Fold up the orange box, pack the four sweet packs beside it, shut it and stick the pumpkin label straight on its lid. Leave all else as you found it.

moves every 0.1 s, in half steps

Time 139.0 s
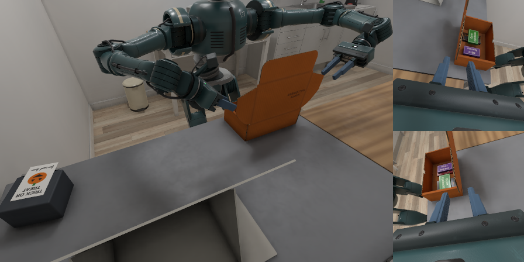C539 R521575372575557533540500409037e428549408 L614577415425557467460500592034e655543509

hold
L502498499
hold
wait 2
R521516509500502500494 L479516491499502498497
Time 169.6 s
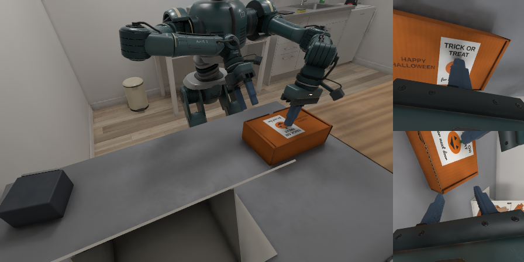C539 R539587386528575439531433432061e456536396 L569601378481598491411479460000e612555450

R422478450534502516513 L490516524
R419478444534502516500 L496522509
R421480443531500515513 L499522503
R422480442531500515500 L500516500
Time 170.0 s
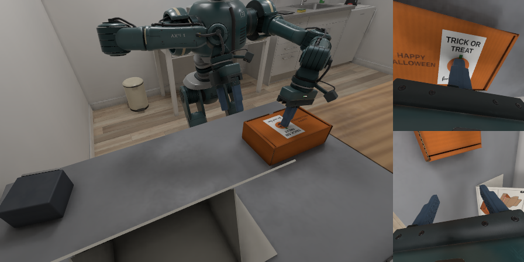C539 R522582374519589459536455419083e438534403 L568604380481598490411479460000e614557451

R424480441531500515509e471490518 L500512500
R434482447527500512500 L499496503
R449486457520500512500 L496482509
R470492478511500508500 L486480528
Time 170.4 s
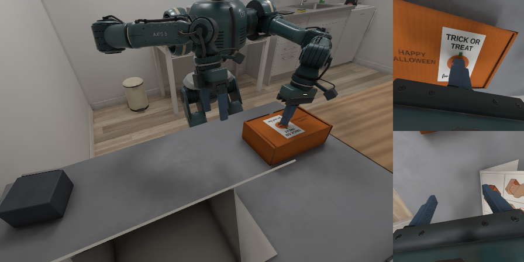C539 R509579364511596476539473412090e434533406 L568601381481598491411479460000e615557451

L478488547
L482506542
L490516524
R501502497500500500500 L496522509e504506503
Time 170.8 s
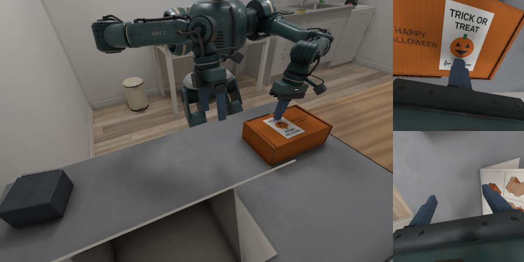C539 R509578364511596476540474412090e434533406 L565603388481598491411479460000e619559454

L497522504e500504500
L500514500
hold
R500502500
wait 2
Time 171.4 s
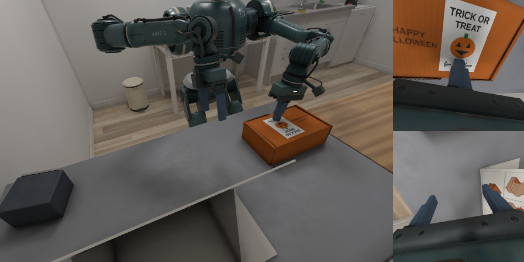C539 R509579364511596476540474412090e434533406 L565604389481598491411479460000e619559454

hold
hold
hold
R501502497
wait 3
L500496500
L503478501502500499514
L507446505
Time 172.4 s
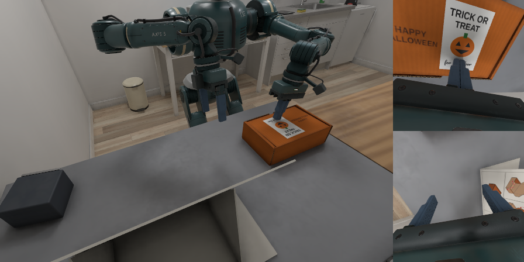C539 R509579364511597476540474412090e434533406 L565601389481598491411480460004e619558454

L518422513499500498524
L547436527494500494500
L573462542491498491517
L589478549490498490500e576486563
